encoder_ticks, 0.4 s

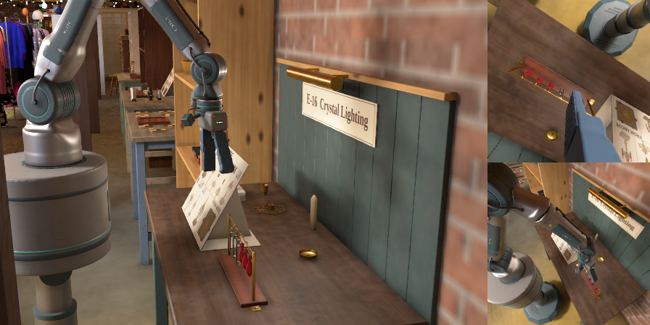R joints 43 22 119 0 39 -43, 364 -316 322, 0 0 -100, 0 100 0, 90. Torso joints 414. Base. Camera -212 -1593 681, 45 86 -24, 88 -47 0
2540,2303,3402,2047,2487,1557,90,414,0,0,2048

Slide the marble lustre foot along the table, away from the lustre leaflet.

2545,2305,3399,2048,2488,1551,90,414,31,104,2046
